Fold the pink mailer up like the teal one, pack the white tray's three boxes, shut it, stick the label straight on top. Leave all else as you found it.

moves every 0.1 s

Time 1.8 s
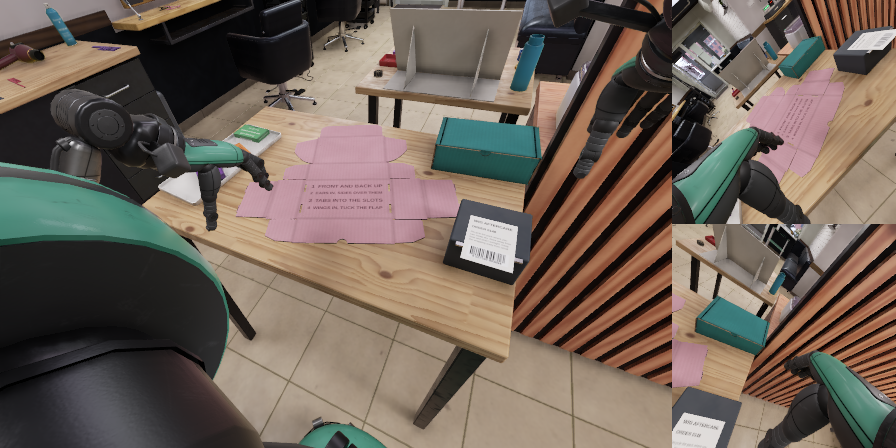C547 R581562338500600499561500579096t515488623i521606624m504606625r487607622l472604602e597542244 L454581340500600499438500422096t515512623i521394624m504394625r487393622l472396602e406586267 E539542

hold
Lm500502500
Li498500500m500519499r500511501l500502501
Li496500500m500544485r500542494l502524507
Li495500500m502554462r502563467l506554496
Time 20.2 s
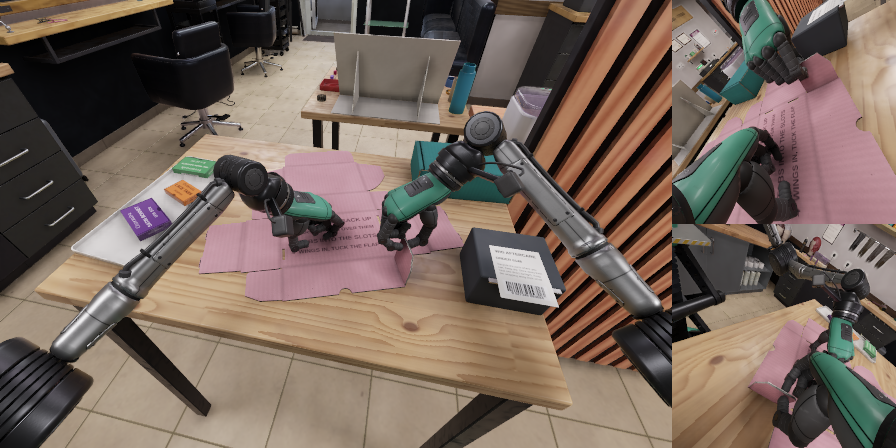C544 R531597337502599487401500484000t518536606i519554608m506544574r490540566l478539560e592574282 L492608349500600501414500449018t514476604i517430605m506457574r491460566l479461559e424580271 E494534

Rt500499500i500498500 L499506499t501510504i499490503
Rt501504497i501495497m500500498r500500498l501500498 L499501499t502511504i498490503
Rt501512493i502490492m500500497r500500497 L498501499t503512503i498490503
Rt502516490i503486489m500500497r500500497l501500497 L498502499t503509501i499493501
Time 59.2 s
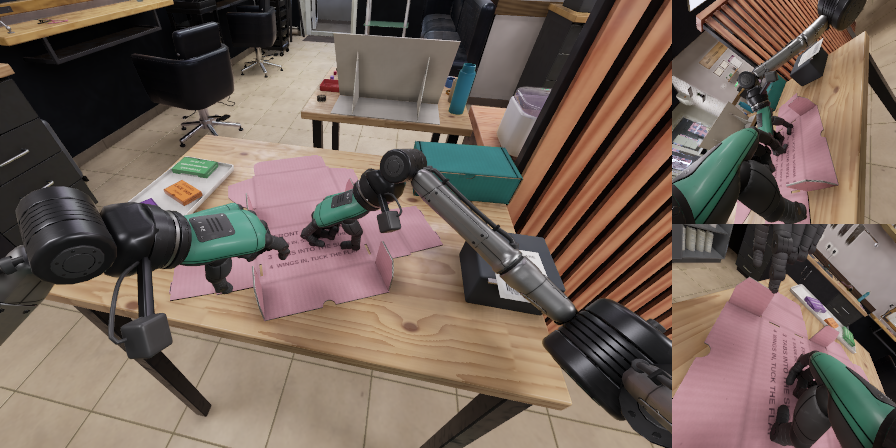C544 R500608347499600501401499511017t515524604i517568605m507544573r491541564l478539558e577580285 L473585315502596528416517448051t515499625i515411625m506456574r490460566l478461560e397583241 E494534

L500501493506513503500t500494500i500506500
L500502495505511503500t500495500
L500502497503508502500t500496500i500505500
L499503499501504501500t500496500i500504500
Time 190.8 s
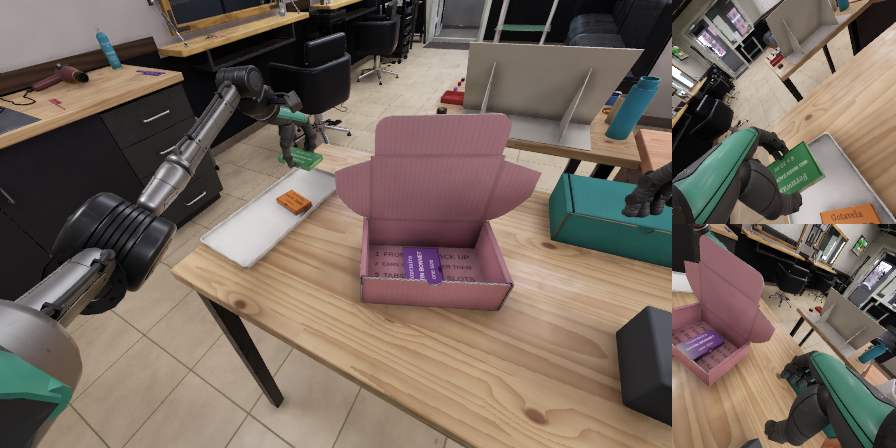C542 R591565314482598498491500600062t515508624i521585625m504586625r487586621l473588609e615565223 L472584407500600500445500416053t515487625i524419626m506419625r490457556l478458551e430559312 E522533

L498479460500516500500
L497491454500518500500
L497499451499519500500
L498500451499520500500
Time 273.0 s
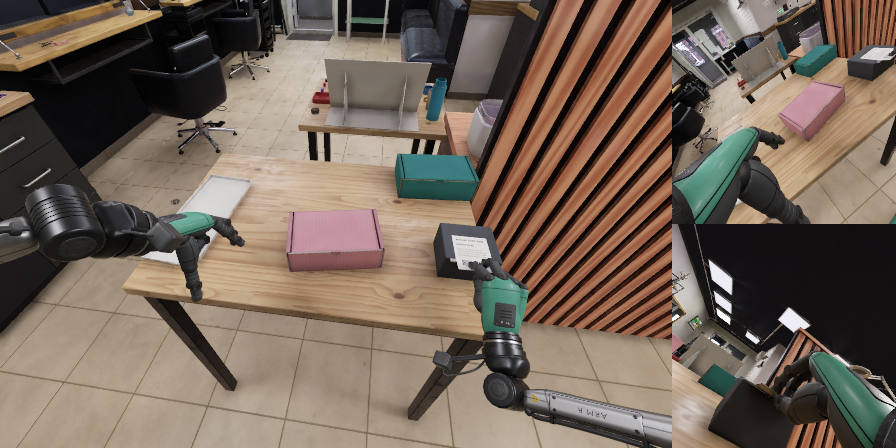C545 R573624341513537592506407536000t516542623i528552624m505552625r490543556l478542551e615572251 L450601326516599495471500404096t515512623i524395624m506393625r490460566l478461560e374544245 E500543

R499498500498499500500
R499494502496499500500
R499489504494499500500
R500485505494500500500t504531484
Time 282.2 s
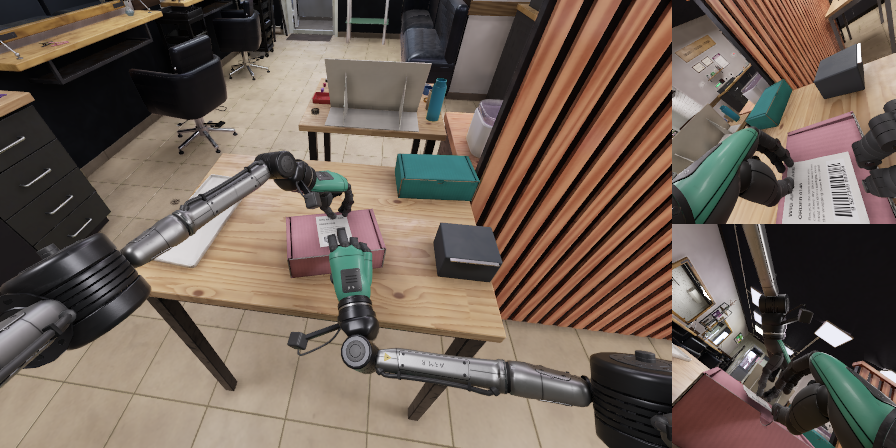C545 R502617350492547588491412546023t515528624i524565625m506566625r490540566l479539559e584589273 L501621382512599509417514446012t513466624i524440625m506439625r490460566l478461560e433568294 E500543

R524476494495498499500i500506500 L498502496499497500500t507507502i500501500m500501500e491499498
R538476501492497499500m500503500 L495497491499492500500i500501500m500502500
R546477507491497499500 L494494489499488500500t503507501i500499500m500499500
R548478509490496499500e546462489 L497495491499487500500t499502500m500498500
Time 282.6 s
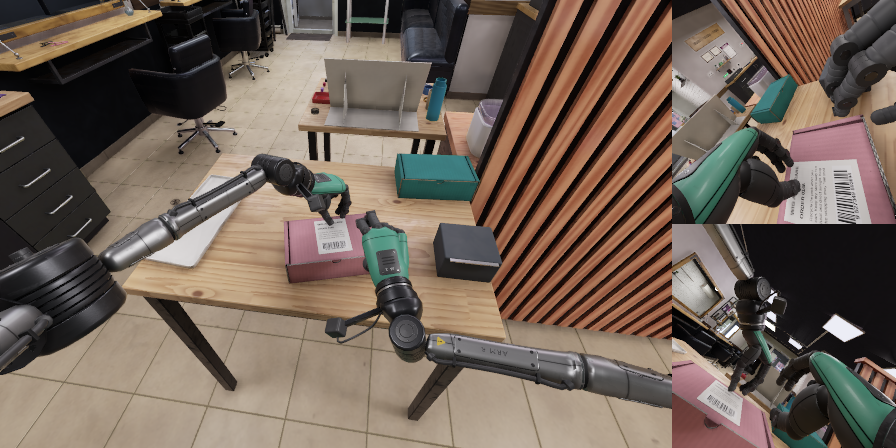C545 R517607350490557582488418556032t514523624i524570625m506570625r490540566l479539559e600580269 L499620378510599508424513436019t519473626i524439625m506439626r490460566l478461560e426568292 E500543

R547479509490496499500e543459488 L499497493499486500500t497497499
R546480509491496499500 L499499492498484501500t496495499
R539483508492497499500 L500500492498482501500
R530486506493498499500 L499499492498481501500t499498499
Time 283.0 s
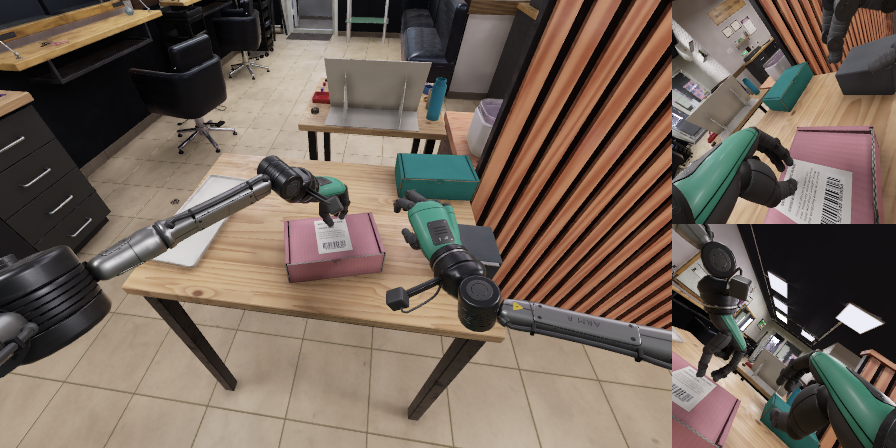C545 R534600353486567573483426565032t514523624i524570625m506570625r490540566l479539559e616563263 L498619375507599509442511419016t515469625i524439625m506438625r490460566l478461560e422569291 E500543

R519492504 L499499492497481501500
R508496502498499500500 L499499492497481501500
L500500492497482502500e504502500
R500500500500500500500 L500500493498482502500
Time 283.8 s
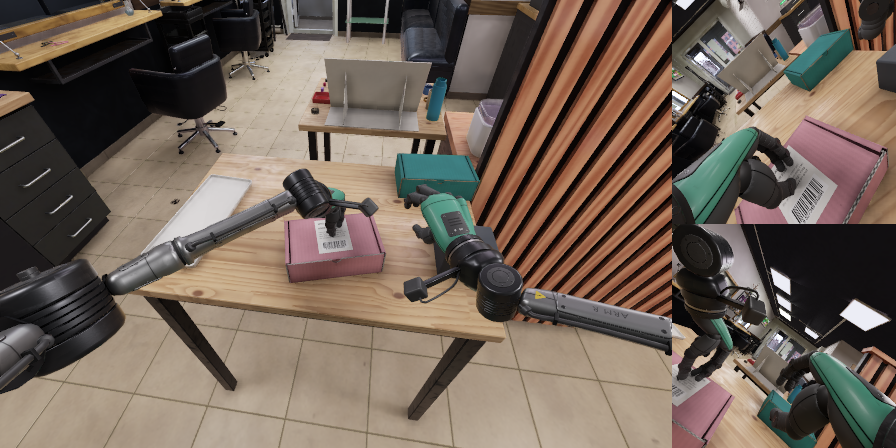C545 R538598354486569571482428567032t514523624i524570625m506570625r490540566l479539559e619559261 L498622370501600505477505403015t515468624i524439625m506438625r490460566l478461560e425573289 E500543

L499507500t500503500i500497500m500497500
L499507500500500500500
Lt500505501
hold
Lt500508501i500497500m500496500
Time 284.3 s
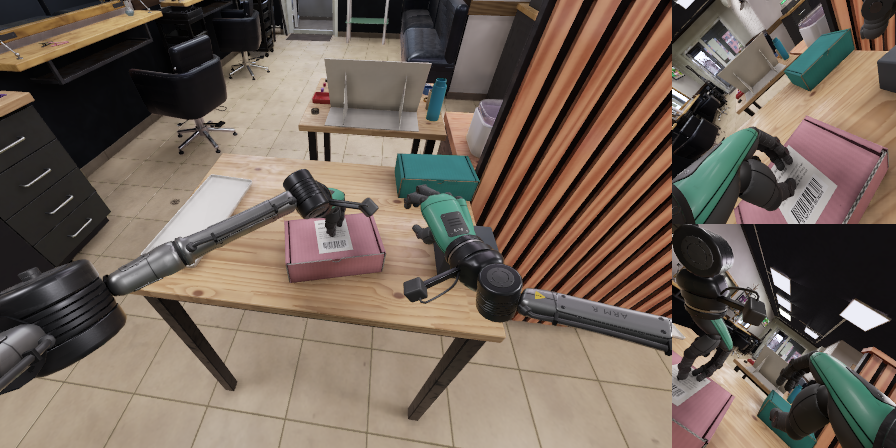C545 R538599354486569571482428567032t514523624i524570625m506570625r490540566l479539559e619559261 L498622371501600505477506403018t515468624i524436625m506436625r490460566l478461560e426573290 E500543

Lt500509501m500495500
Lt500510501
Lt500510502
Lt500514502i500497500m500495500
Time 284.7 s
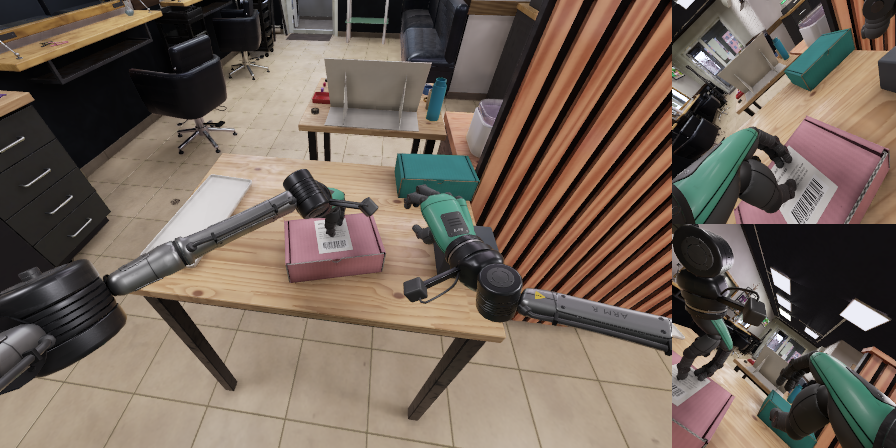C545 R538599354486569571482428567032t514523624i524570625m506570625r490540566l479539559e619559261 L498622371501600506477506403023t515470623i524433625m506432625r490460566l478461560e426573289 E500543

Lt500515502
Lt500514502m500498500
Lm500501500
Lt500513501i500497500m500499500
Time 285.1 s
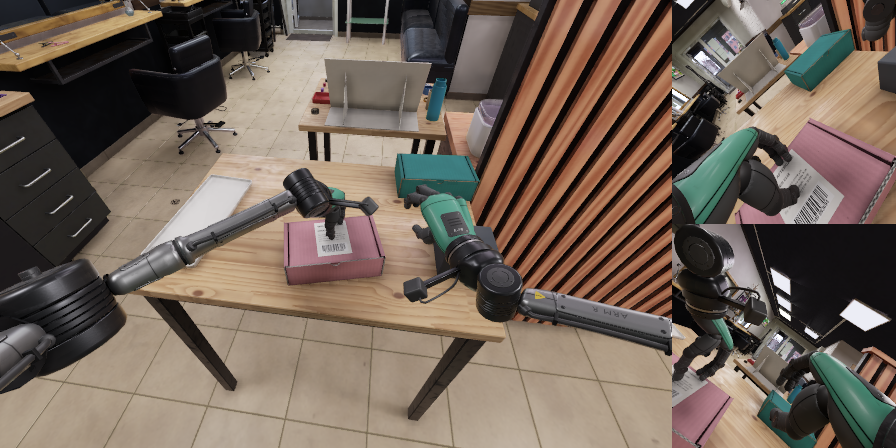C545 R538599354486569571482428567032t514523624i524570625m506570625r490540566l479539559e619559261 L498622371501600505477506403034t516478625i524430625m506428625r490460566l478461560e426573290 E500543

hold
Lt500514500i500495500m500496500
hold
Lt499508500
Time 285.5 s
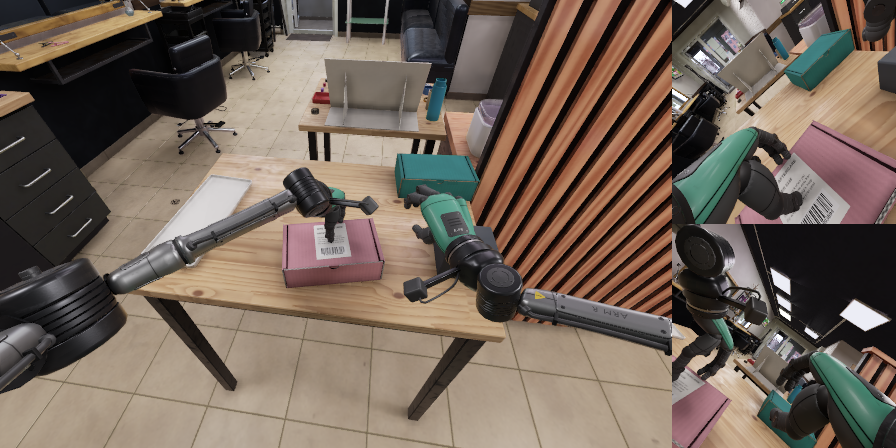C545 R538599354486569571482428567032t514523624i524570625m506570625r490540566l479539559e619559261 L498622371501600505477505403048t516488625i524425625m506425625r490460566l478461560e426573290 E500543

L499508499t499505500
Lt499506499i500497500m500497500
hold
Lt499508500i500495500m500495500
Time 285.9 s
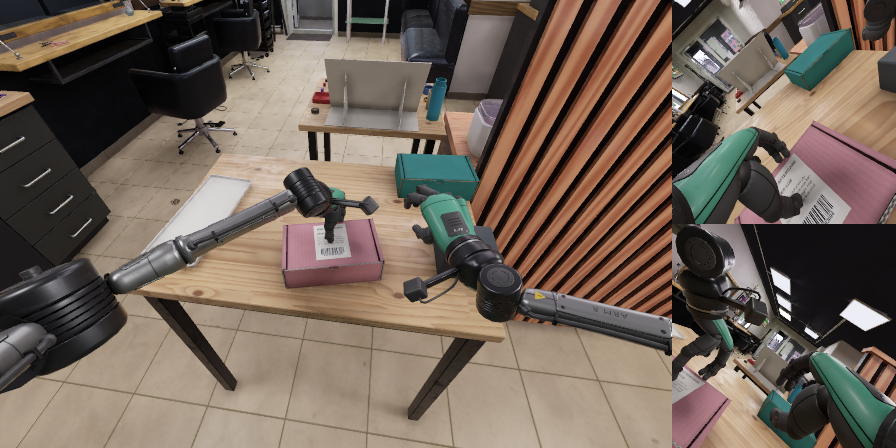C545 R538599354486569571482428567032t514523624i524570625m506570625r490540566l479539559e619559261 L498622371501600505477505403052t515489624i524422625m506422625r490460566l478461560e426573290 E500543

hold
Lt499509500i500495500m500495500
hold
Lt499508500i500495500m500495500
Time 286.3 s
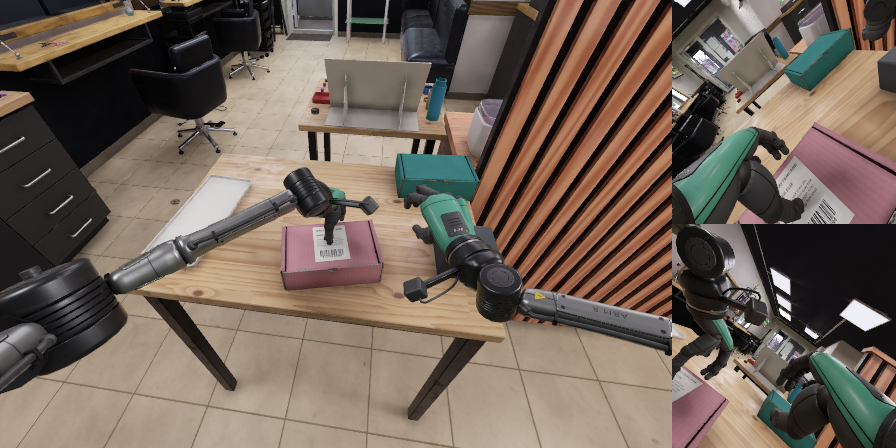C545 R538599354486569571482428567032t514523624i524570625m506570625r490540566l479539559e619559261 L498622371501600505477505403063t515494624i524417625m506416625r490460566l478461560e426573290 E500543

Li500496500
hold
Lt500501500
Lt500502500i500497500m500497500
Lt501501500
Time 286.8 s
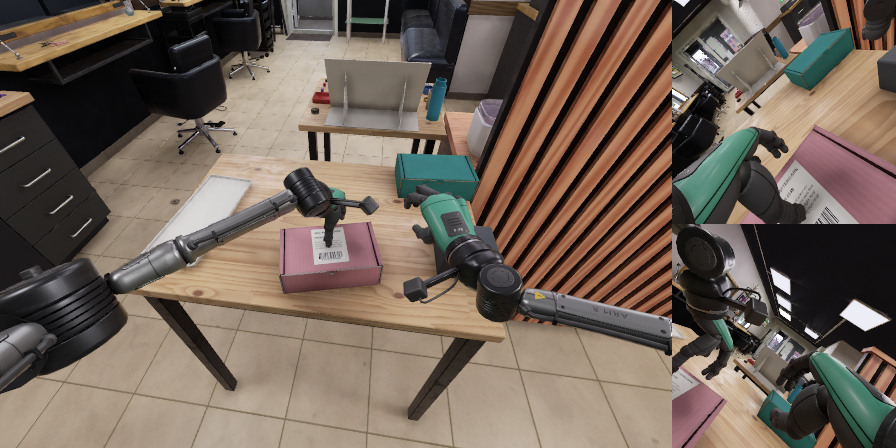C545 R538599354486569571482428567032t514523624i524570625m506570625r490540566l479539559e619559261 L498622371501600504477504403073t514500624i524413626m506413625r490460566l478461560e426573290 E500543

Lt501504500i500495500m500495500
Lt501503500m500496500
hold
Lt501500501
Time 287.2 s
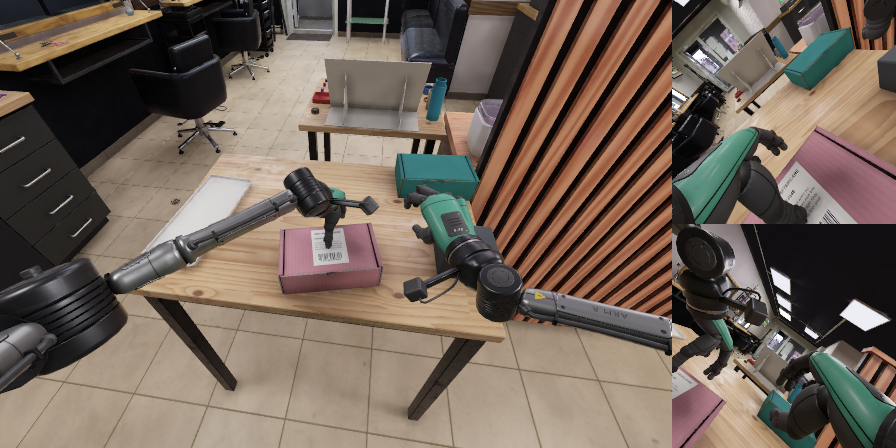C545 R538599354486569571482428567032t514523624i524570625m506570625r490540566l479539559e619559261 L498622371501600504477504403080t515503624i524408626m506408625r490460566l478461560e426573290 E500543

Lt501502501i500497500m500497500
hold
Li500497500m500497500
Lt501497500
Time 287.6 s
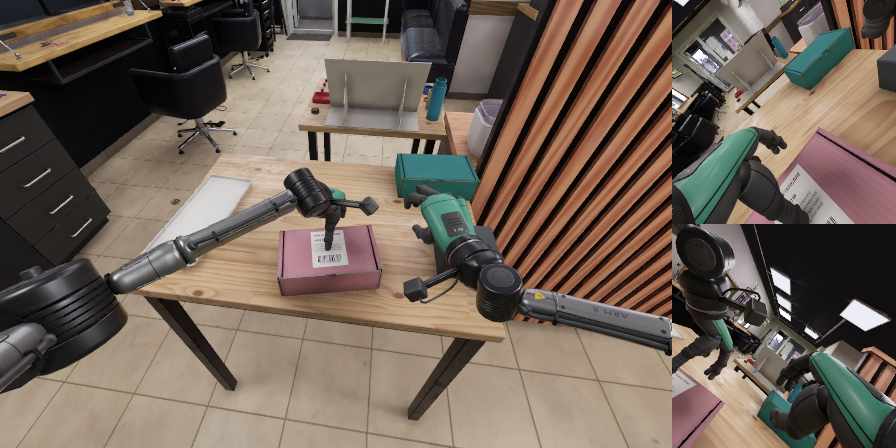C545 R538599354486569571482428567032t514523624i524570625m506570625r490540566l479539559e619559261 L498622370501600504477504403088t515507624i524405626m506405625r490460566l478461560e426573290 E500543

Lt501496500
Lt501495500
Lt501494501
Lt501493501
Lt501493501
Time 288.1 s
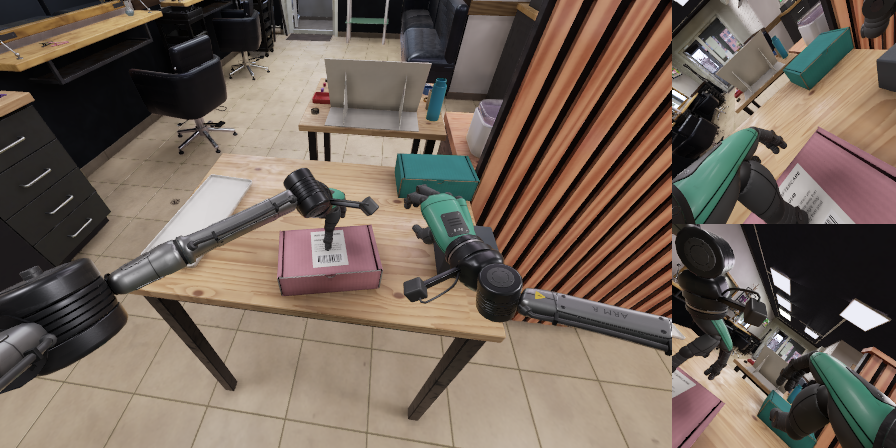C545 R538599354486569571482428567032t514523624i524570625m506570625r490540566l479539559e619559261 L498622370501600504477504403088t515507623i524404626m506404625r490460566l478461560e426573290 E500543

L499506501499500500500t501492502
L499507502496500501500t501491502
L500506502495500501500
L500505501t500490501
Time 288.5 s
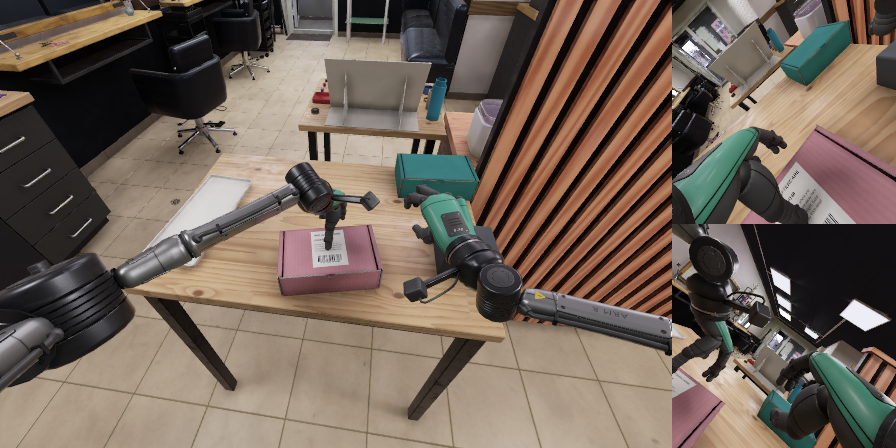C545 R538599354486569571482428567032t514523624i524570625m506570625r490540566l479539559e619559261 L498623370500600497477497403086t515505624i524404626m506404625r490460566l478461560e428572291 E500543

Lt501490501
hold
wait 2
L499504501t501496501i500498500m500498500
L499503501
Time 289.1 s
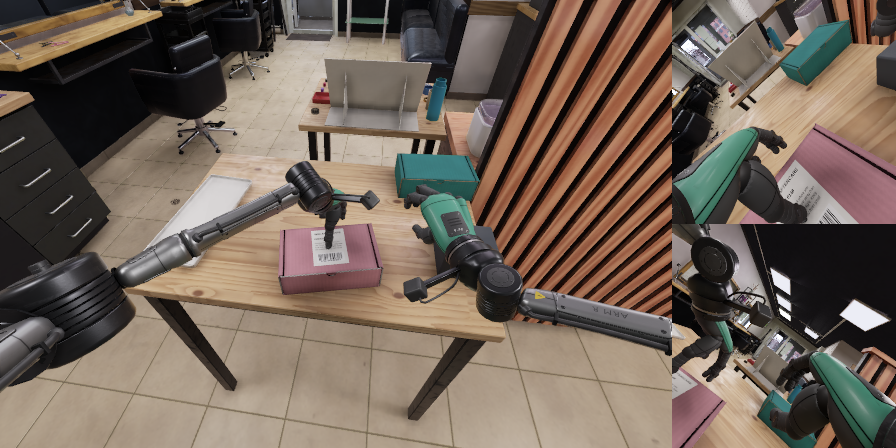C545 R538599354486569571482428567032t514523624i524570625m506570625r490540566l479539559e619559261 L498623370500600497477498403084t515502624i524403626m506404625r490460566l478461560e428572291 E500543

L499501501t501499501i500497500m500496500
L499498500m500498500
L500494500501501500500t500501501i499497500m500497500
L499489500t500498500i499503500m500503500
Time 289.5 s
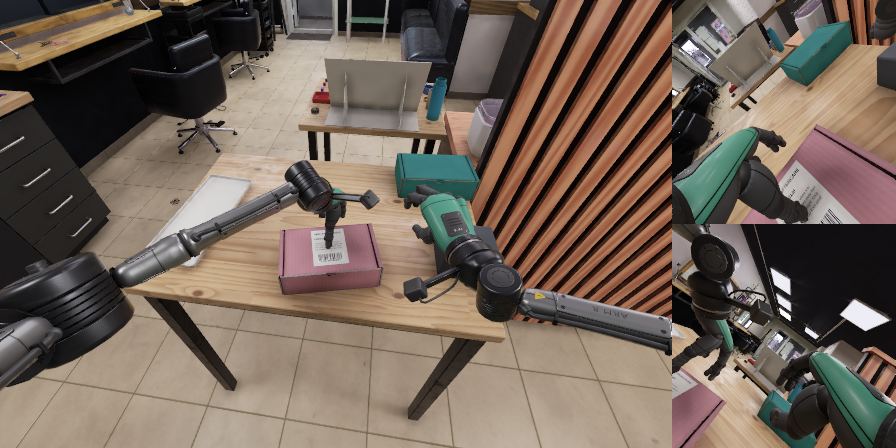C545 R538599354486569571482428567032t514523624i524570625m506570625r490540566l479539559e619559260 L498622370500600498477498403088t516502625i524400626m507400625r490460566l478461560e428572291 E500543

L494480498t499493499i500509500m500509500
L487474493500500499500i500511500m500512500
L473475487500499497500t499493499i500510500m500510500e467493491
L460480481499499495500t500494500i500503500m500505500r500500499l500500499e455494482
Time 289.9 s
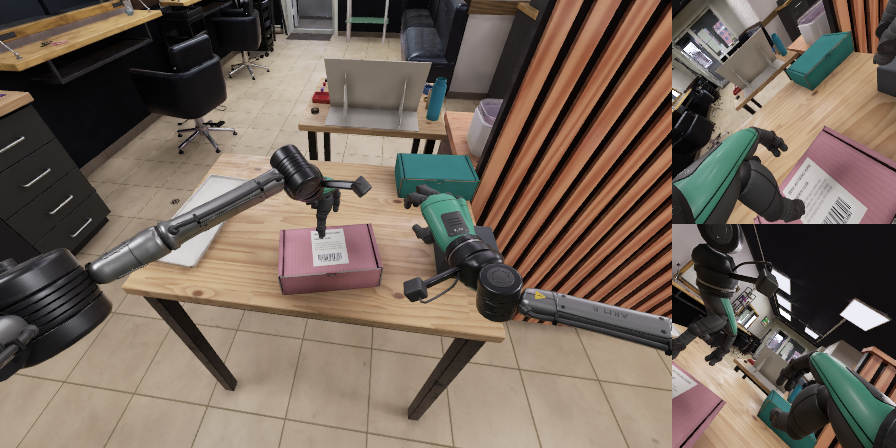C545 R538599354486569571482428567032t514523624i524570625m506570625r490540566l479539559e619559260 L492613367502600499477499403068t515494625i524411626m507412625r490460566l478461560e420570289 E500543

L453484477499499495500t500499500r499500500l501500500e450494475
L452485476499499495500t500497500i500501500m500502500r499500500
L452485476499499495500t501486499i500508500m500508499r500500498l500500498
L453485477499499495500t500500499i500501500m500501500r501500500l500501500
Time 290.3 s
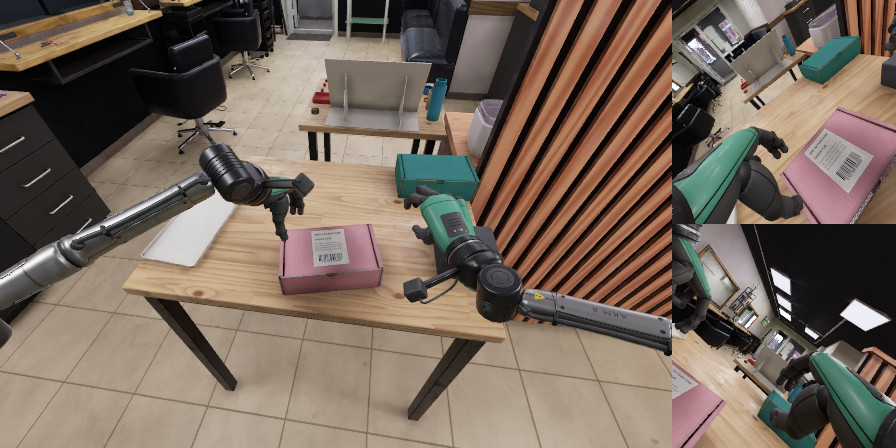C545 R538599354486569571482428567032t514523624i524570625m506570625r490540566l479539559e619559261 L473606357509600498479500402057t515488625i524415626m506416625r490460565l479461559e400567278 E500543

L454486478499499495500t500504500i500499500l500500501
L457487479498499495500
L465489483498500496500
L475492487499500497500m500499500
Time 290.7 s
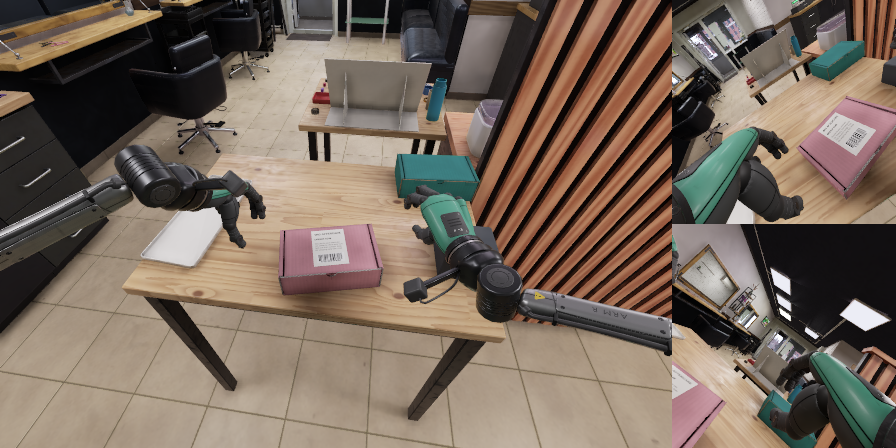C545 R538599354486569571482428567032t514523624i524570625m506570625r490540566l479539559e619559261 L456601349516599497480500402062t515491624i524414626m506415625r491460566l479461560e386560264 E500543

L487495493
hold
L500500501
hold
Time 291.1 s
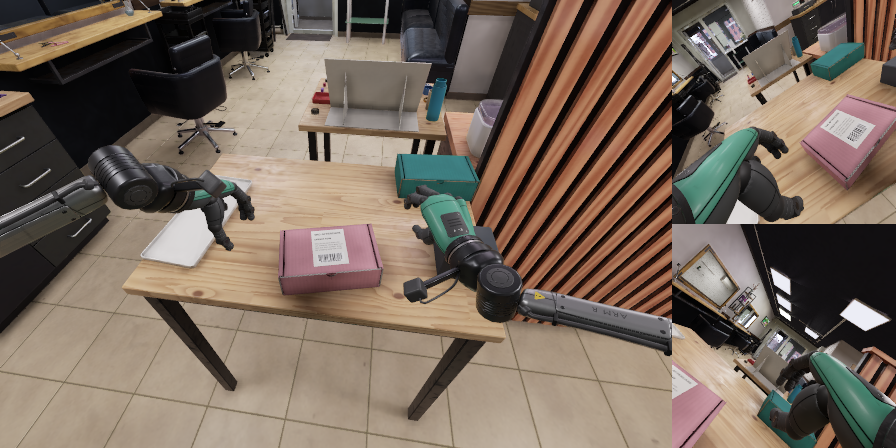C545 R538599354486569571482428567032t514523624i524570625m506570625r490540566l479539559e619559261 L453600347517598497480500402063t515492624i524414626m507414625r491460566l479461560e383558260 E500543

Rt501497500i500504500m500503500 L502500500t500497500i500501500m500503500
Rt501491500i500509500m500509500 L511502500500501502500t500492500i500507500m500508500
Rt500486500i500514500m500514500 L524506501501501503500t500488500i500511500m500512500
Rt500484500i500516500m500516500 L537509503502501504500t500489500i500511500m500512500
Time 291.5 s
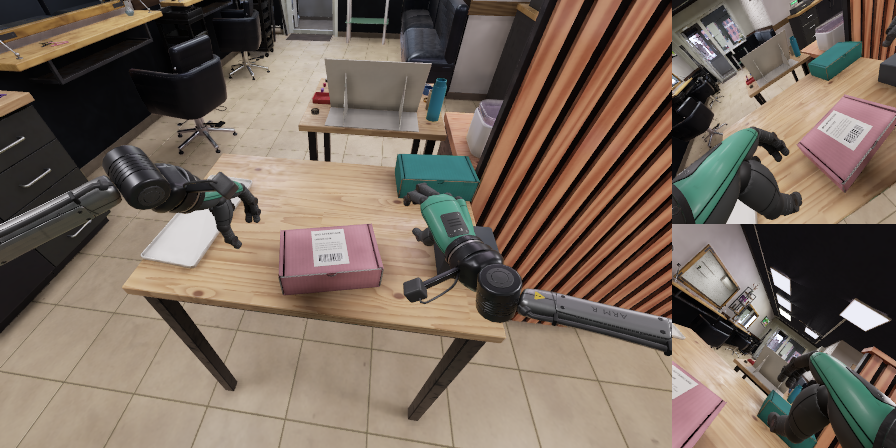C545 R538599354486569571482428567049t515515624i524579626m506579625r490540566l479539559e619559261 L458601347515599497479500402048t515484625i524421626m506422625r491460566l479461560e386560264 E500543

Rt500485500i500514500m500514500 L545511503502502504500t500490500i500512500m500512500e526517527
L549512504502502505500t500490500i500514500m500512500e531516530
R500500500 L550512503502502505500t500490500i500507500m500505500
L551512503502503505500t500496500i500506500m500504500
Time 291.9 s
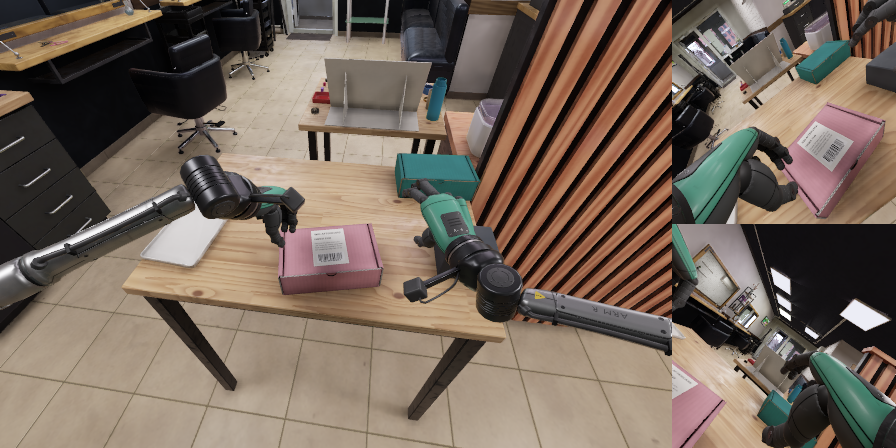C545 R538599354486569571482428567077t515501624i524592626m506593625r490540566l479539559e619559260 L477606349508600499477501403021t515472625i524436626m506436625r491460566l479461560e398567275 E500543

L550513503502503505500t500499500m500501500
L544517502502502505500t500495499i500505499m500504499l500500499
L535522501502501504500t500498500i500501499m500501500
L520524501501501502500
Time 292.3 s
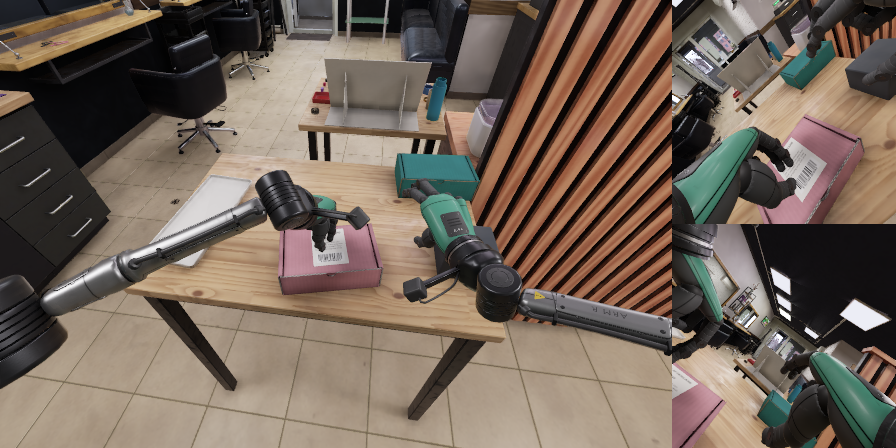C545 R538599354486569571482428567078t515500624i524593626m506593625r490540566l479539559e619559261 L495613350501600501473502404013t515468624i524440625m506439625r491460566l478461559e413573283 E500543

L507523500
L499519500
L499514500
L500510499
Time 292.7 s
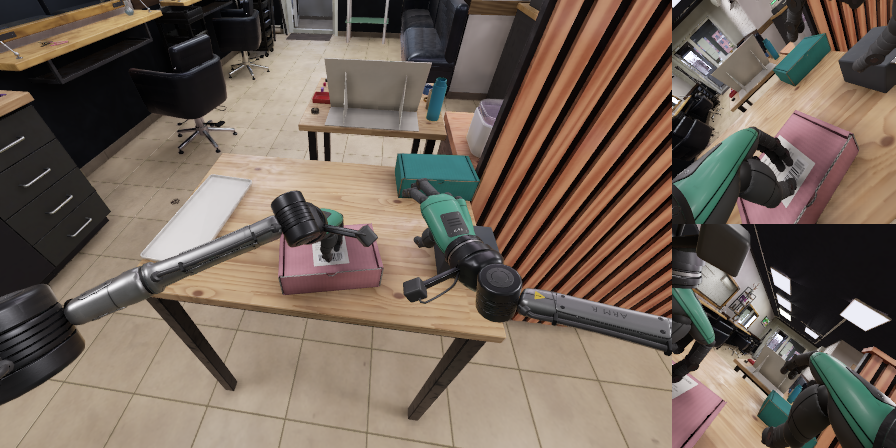C545 R538599354486569571482428567078t515500624i524593626m506593625r490540566l479539559e619559261 L497621351500600502473502404015t515468625i524439625m506438625r491460566l478461559e416576283 E500543

L500508499
L500506500e499499500
L499506500
L499507500
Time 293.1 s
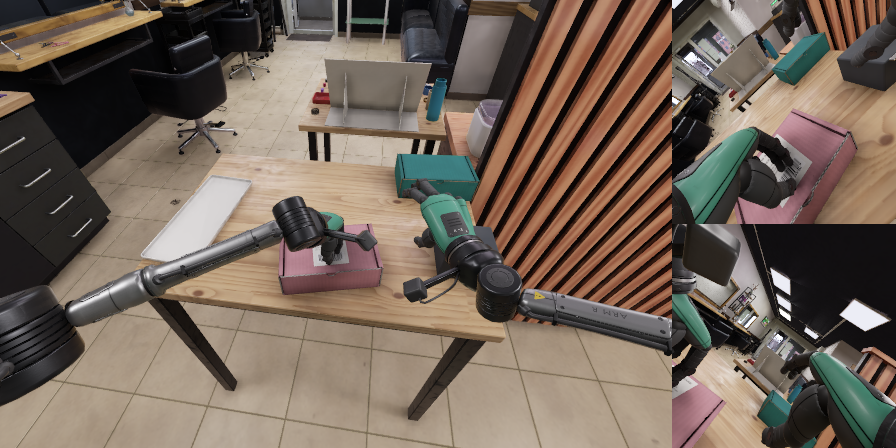C545 R538599354486569571482428567078t515500624i524593626m506593625r490540566l479539559e619559261 L497623351501600502473502404015t515469625i524439625m506439625r491460566l478461559e416576283 E500543

Lt501499499
hold
Lt501499500
hold
Lt501494499i500501500m500502500r500500499
Lt501490497i499504499m500504498r500500497l501500497
R500500500 Lt501489497i499505499m500505498
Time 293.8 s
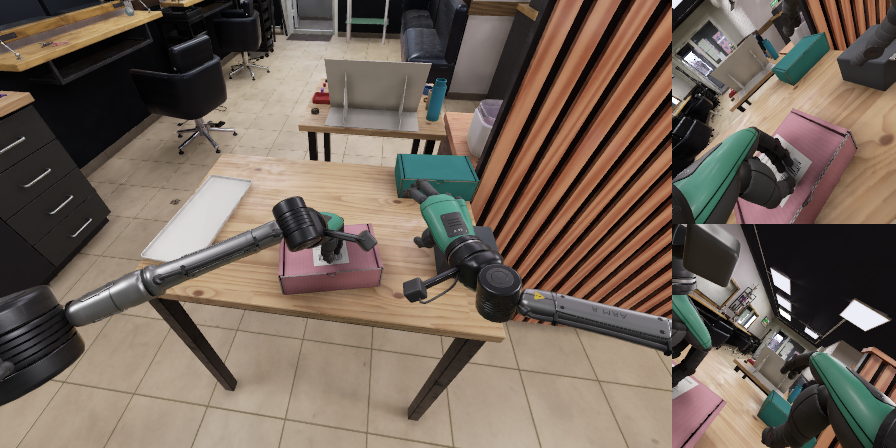C545 R538599354486569571482428567078t515500624i524593626m506593625r490540566l479539559e619559261 L497623351501600502473502404006t515463623i523442624m506442624r491460564l479461557e416576283 E500543

L499506500t501493498i499503499m500502499r500500497
Lt500499500r499500497l501499498
Lt499509503i501494502m500495502r500500502l500500502
Li502493503r500500502l500501502
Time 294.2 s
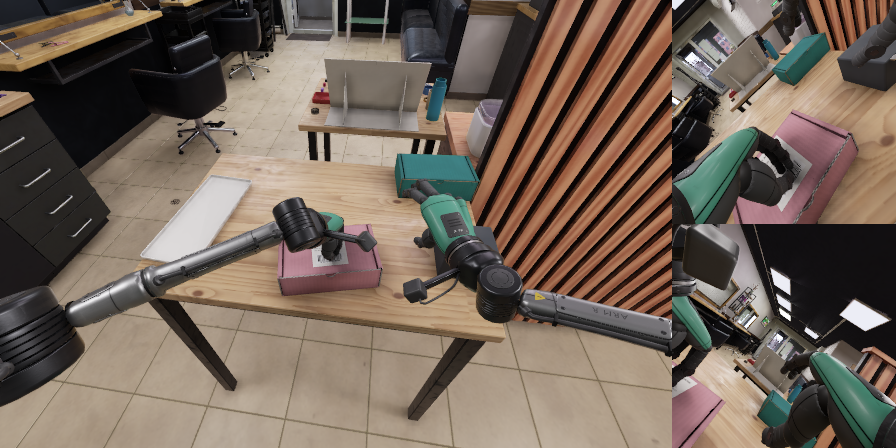C545 R538599354486569571482428567078t515500624i524593626m506593625r490540566l479539559e619559261 L497623351501600503473503404004t516461622i523443624m506442624r490460563l479461557e416576283 E500543

Lt499510503i502492503m500495503l500501503
R500500501 Lt499510502i502492502m500496502r500500502
L500500501500500500500t499509502i502492502m500496502
Lt499509502i501492502
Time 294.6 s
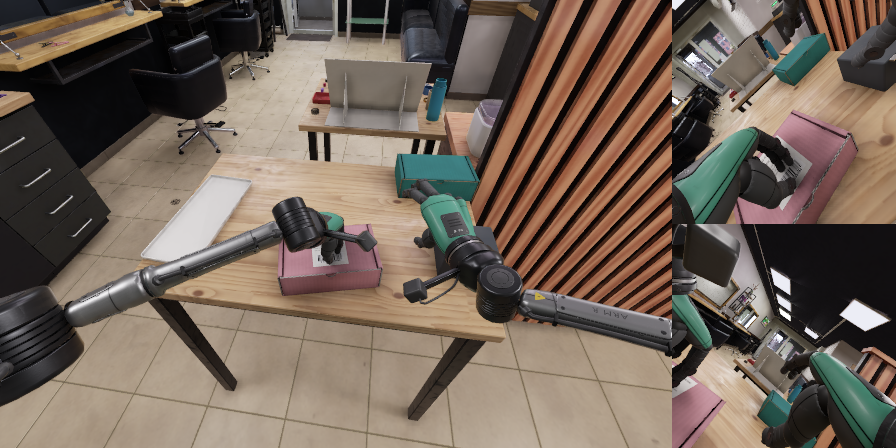C545 R538599354486569571482428567078t515500624i524593626m506593625r490540566l479539559e619559261 L497622351501600503473503404017t515470625i525436626m506438626r491460565l479461559e416576283 E500543

Lm500496501
Lt500503501m500498501
Li500499500
Lt500501500
L499505499t501500500i500503499
L498508499498499501500i499504499m500501500
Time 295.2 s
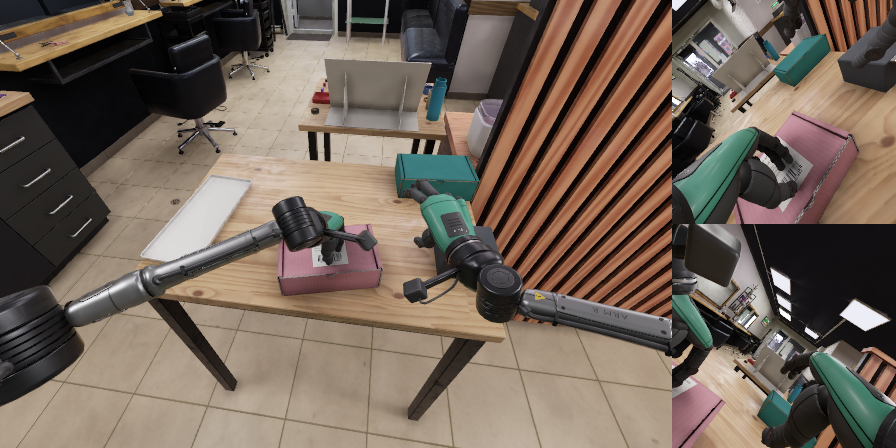C545 R538599354486569571482428567078t515500624i524593626m506593625r490540566l479539559e619559261 L497622351501600503473503404021t514472625i524435626m506437626r491460565l479461559e416576283 E500543

R500501499 L497509498t501499499
R500501500 Lt501498500m500501500
Lt501498499i500501500m500501500
Lt501497500m500502500
R500500501 Lt501499499i500499500m500499500
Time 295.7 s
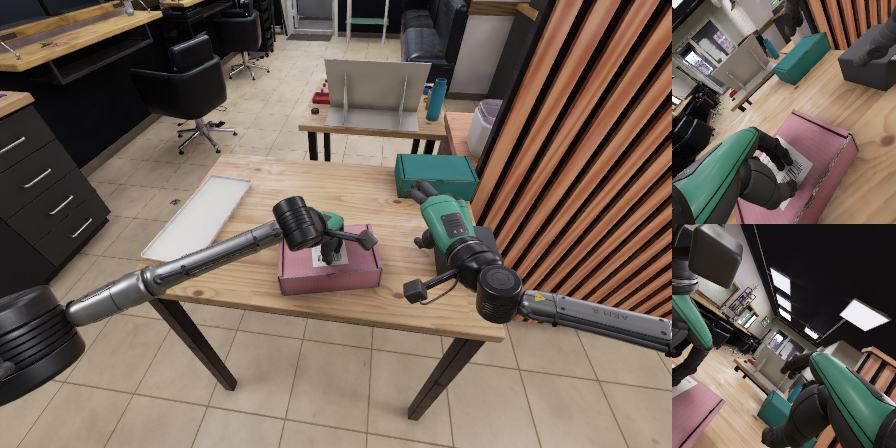C545 R538599354486569571482428567078t515500624i524593626m506593625r490540566l479539559e619559261 L497623351501600502473502404018t515470625i524438626m506437625r491460565l479461559e416576283 E500543

Li500498500m500499500
L498507499
L498505499t500502500i500496500m500496501
L498503499i500496500
L499499500t500504500i500494500m500495501
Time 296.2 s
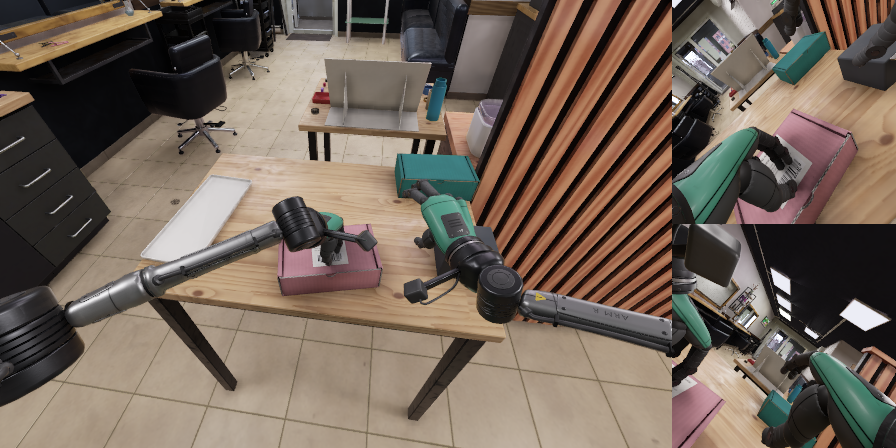C545 R538599354486569571482428567078t515500624i524593626m506593625r490540566l479539559e619559260 L496623351500600502473502404022t515472624i523435625m506435625r491460565l479461559e416576283 E500543

L499493500m500495501
L495484499t500507500i500492500m500489500
L490475497500500499500t500511501i500490501m500489500
L477474494499500498500t500515501i500487501m500487500
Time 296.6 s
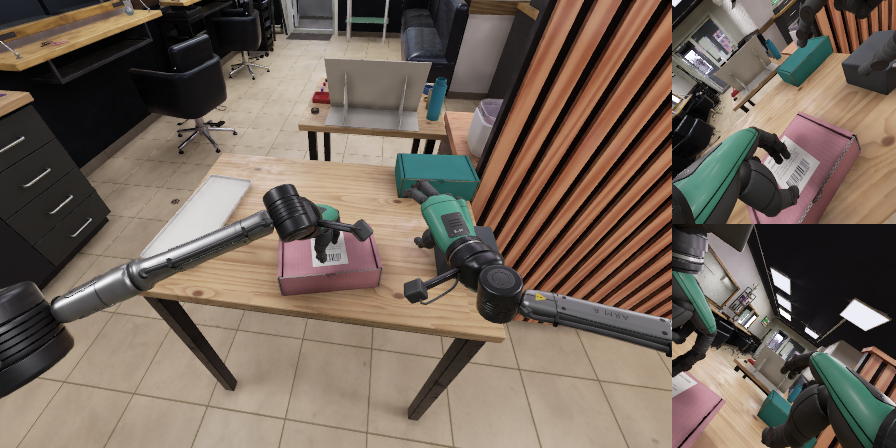C545 R538599354486569571482428567078t515500624i524593626m506593625r490540566l479539559e619559260 L494615350501600501473502404043t515481625i524424626m506423625r491460565l479461559e413575282 E500543

L462478490498499496500t500513500i500489500m500489500
L452483487498499495500m500493500e456484476
L450484486498499495500e455480472
L450484486498499495500
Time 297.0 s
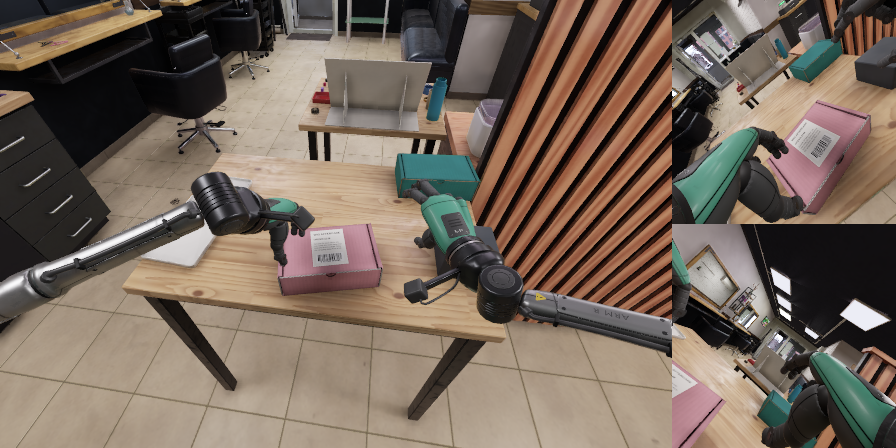C545 R538599354486569571482428567078t515500624i524593626m506593625r490540566l479539559e619559260 L475608344508600499475501403062t515491624i524415625m506414625r491460565l479461559e397568273 E500543

L451485486498499495500
L453486486498499496500
L455486487498500496500
L462488490498500496500
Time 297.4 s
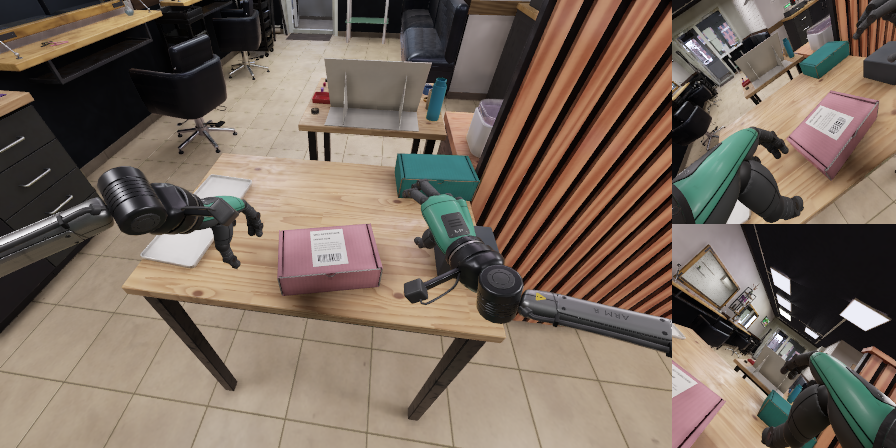C545 R538599354486569571482428567078t515500624i524593626m506593625r490540566l479539559e619559260 L456602338515599497476501403062t515492624i524415625m506414625r491460565l479461559e382558258 E500543

L471491493498499497500
L483494496
hold
hold
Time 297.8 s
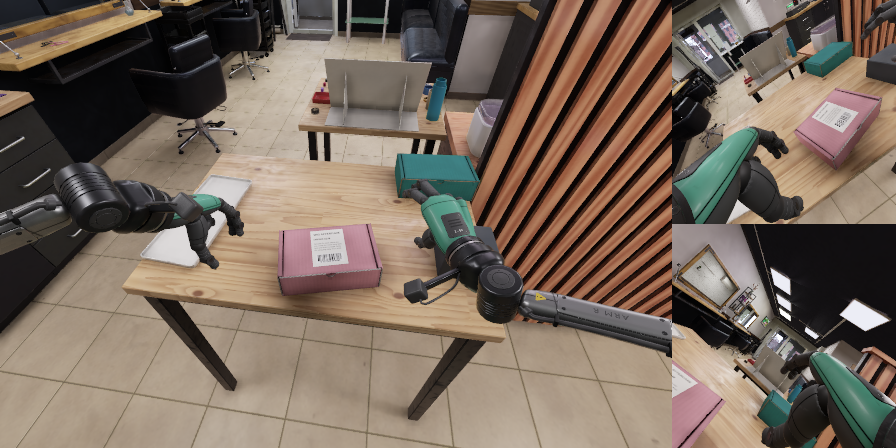C545 R538599354486569571482428567078t515500624i524593626m506593625r490540566l479539559e619559260 L450600336517599496477500403062t515492624i524415625m506414625r491460565l479461559e378551252 E500543

hold
hold
hold
hold
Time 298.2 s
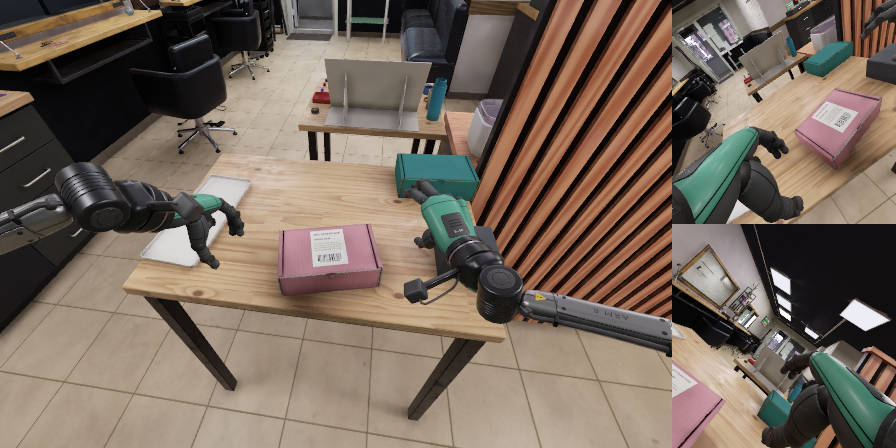C545 R538599354486569571482428567078t515500624i524593626m506593625r490540566l479539559e619559260 L450600336517599496477500403062t515492624i524415625m506414625r491460565l479461559e378552252 E500543

hold
hold
hold
hold
